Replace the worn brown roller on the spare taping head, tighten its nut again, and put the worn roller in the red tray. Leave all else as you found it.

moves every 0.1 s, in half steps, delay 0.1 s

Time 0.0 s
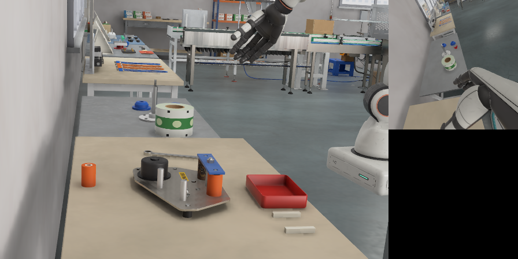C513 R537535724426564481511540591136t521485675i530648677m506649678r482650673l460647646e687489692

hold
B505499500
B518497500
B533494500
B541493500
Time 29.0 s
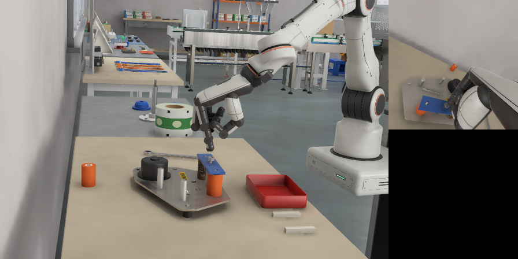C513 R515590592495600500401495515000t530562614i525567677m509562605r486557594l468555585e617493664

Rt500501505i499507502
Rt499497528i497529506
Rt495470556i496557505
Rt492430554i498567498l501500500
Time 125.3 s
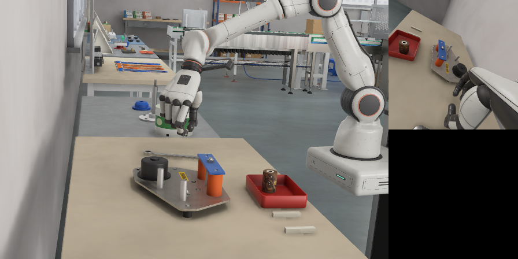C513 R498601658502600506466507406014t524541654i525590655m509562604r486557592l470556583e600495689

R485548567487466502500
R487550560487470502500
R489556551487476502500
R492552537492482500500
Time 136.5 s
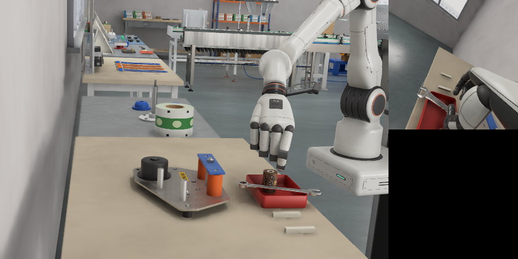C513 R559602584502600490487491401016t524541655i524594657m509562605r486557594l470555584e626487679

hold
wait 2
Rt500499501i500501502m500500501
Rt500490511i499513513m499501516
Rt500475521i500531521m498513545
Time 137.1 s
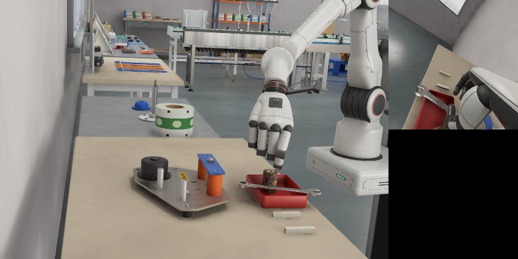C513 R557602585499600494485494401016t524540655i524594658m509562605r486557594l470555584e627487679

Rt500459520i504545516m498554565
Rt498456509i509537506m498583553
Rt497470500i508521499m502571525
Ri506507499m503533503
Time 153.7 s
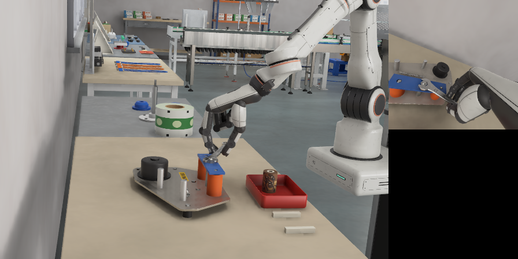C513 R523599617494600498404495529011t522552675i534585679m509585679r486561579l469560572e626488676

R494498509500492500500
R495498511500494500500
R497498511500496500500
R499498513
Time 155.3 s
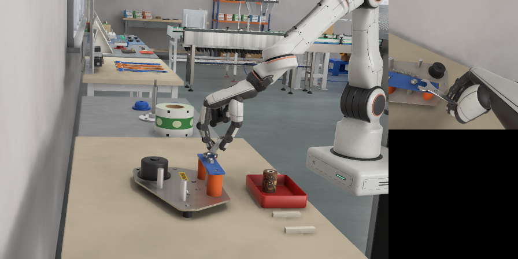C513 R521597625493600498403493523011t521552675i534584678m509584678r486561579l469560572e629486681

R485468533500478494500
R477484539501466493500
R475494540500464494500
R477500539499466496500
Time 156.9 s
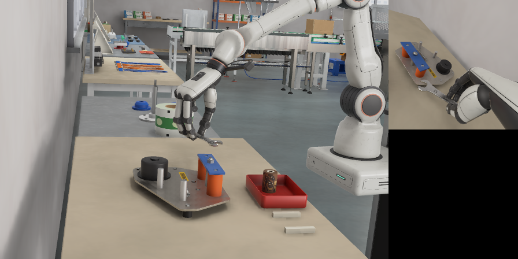C513 R506597651504600501416503445011t521551675i534584678m509584678r486561579l469560572e622487688

R472520546499456501500
R470522549497454503500
R471524550496454504500
R474526550494454503500
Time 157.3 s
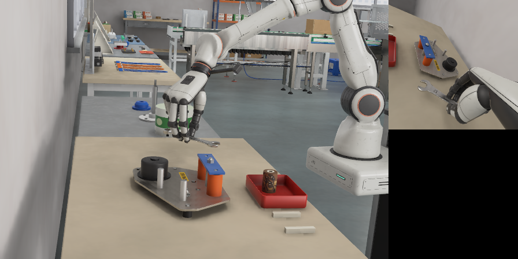C513 R500601659502600501436502423011t521551675i534584678m509584678r486561579l469560572e609491690

R474528550494454503500
R471532550494454503500
R472536548494456503500
R478538543493462502500
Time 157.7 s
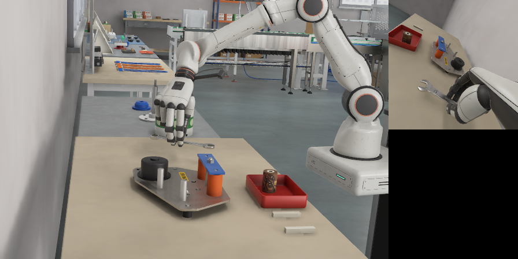C513 R493607670499600498467497406011t521551675i534584678m509584678r486561579l469560572e593500696

R482538533493472502500
R489534520497482500500
R497530509
R501518501500498500500
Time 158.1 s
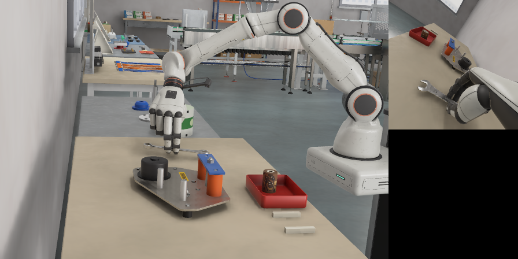C513 R489616677499600493489493401011t521551675i534584678m509584678r486561579l469560572e581510701

R501506501
hold
hold
hold
hold
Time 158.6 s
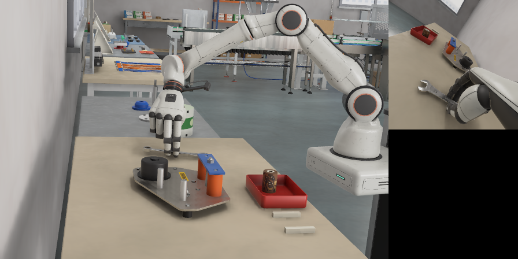C513 R489619677499600493490493401011t521551675i534584678m509584678r486561579l469560572e579512701

hold
R503498497
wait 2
R503496500
R503498500
R503502500
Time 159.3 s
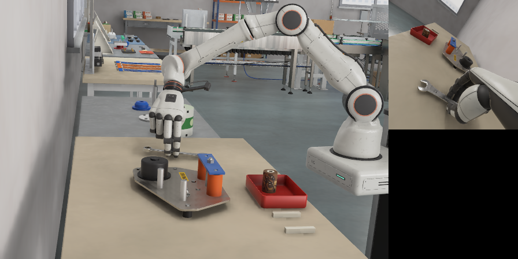C513 R489619677499600493490493401011t521551675i534584678m509584678r486561579l469560572e579511701

R503506500
R503506500
R503498500
hold
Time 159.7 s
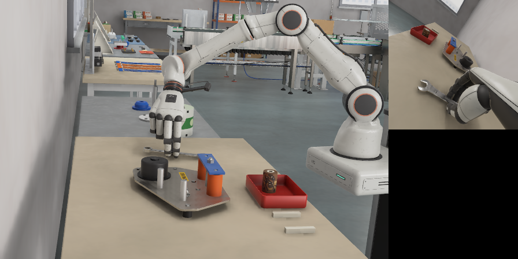C513 R489619677499600493490493401011t521552675i534584678m509584678r486561579l469560572e579512701

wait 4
Rt501514496i499492498m500493497
Rt501500500i500499500m500499500
Rt500499500i500501500m500501500
Rt500499500i500502500m500501500
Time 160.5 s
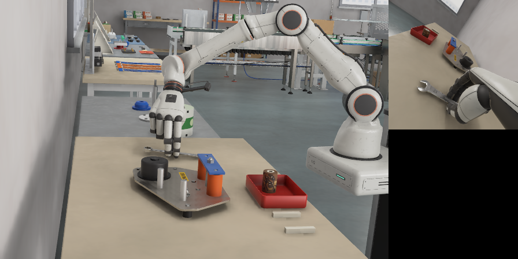C513 R489619677499600493490493401012t520551675i534584679m509585679r486561579l469560572e579512701

Rt500498499i500502499m500502499
Rt500497500i500502500m500502500
Rt500492501i500506500m500506500r500498505l501498505
Rt500492502i500505500m500505500l500498504
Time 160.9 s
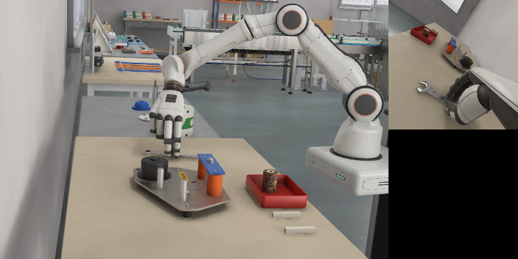C513 R489619677499600493490493401017t521549675i534587678m509587678r486561579l469560572e579512701

Rt501491501i500503499m500503499r500498510l501497508
Rt501492501r500498507l500499505
R503492500t501493501r500500505l500500504
R503478500r500500503l500500502
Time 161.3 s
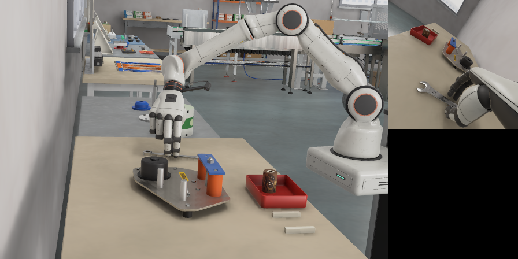C513 R489619677499600493490493401029t521541676i534591678m509592678r486558589l469556580e579511701

R506462500497500500500t500493500i500507500m500507500r500500503l501500502
R514454503496500501500t500490500i500512500m500512500l501500502
R530448507490500502500t500486500i500516500m500516500r500499502l501500502
R548442511483500500500t500485500i500517500m500517500
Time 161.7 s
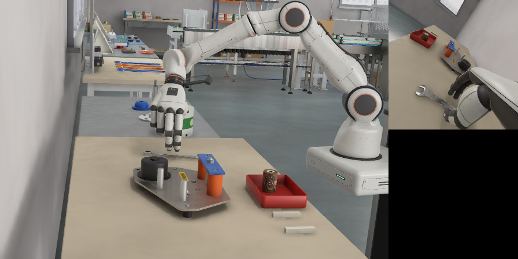C513 R490612677499600491490491401044t521532677i534598678m509598678r486558593l469557582e583509701

R562438513479500502500m500512500l500499501
R572438514476500502500l500499501
R570442515476500499500
R558448512480500497500
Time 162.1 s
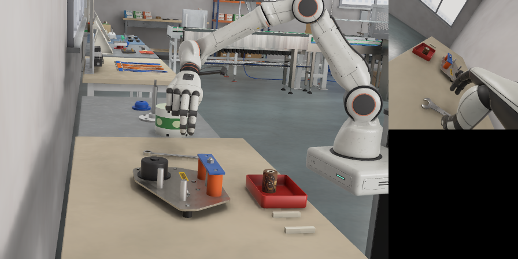C513 R503599679496597477490477403075t521518677i534614678m509615678r486557594l469556584e594500704

R547460509484498499500
R534472505489498497500l501500500
R520484503493498496500
R508494500
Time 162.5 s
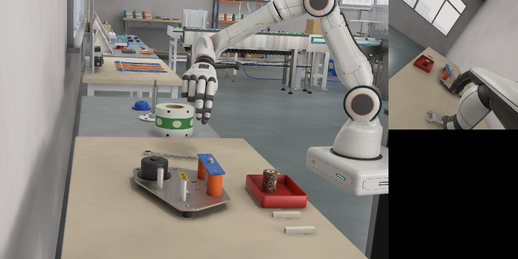C513 R513590680495594465490465407076t521517677i534615678m509615678r486557594l469556584e602495705

hold
hold
R501498501500500500500
hold
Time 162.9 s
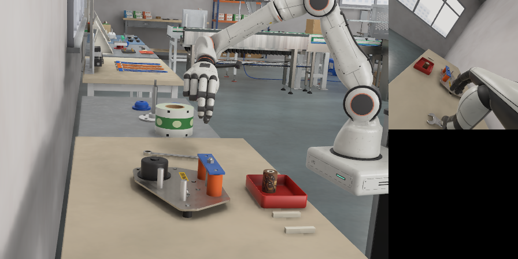C513 R514589680496593464491464407076t521517677i534615678m509615678r486557594l470556584e602496705

hold
hold
hold
hold
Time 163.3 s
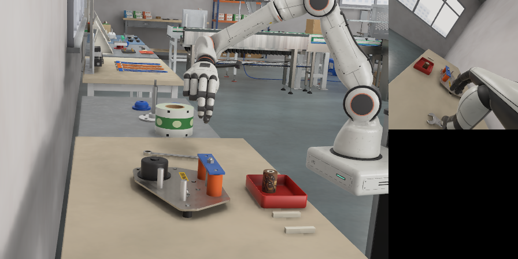C513 R514589680496593464490464407076t521517677i534615678m509615678r486557594l470556584e602496705

hold
hold
hold
hold
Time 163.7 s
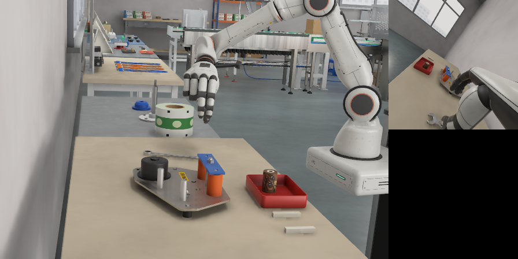C513 R514589680496593464490464407076t521517677i534615678m509615678r486557594l470556584e602496705

done
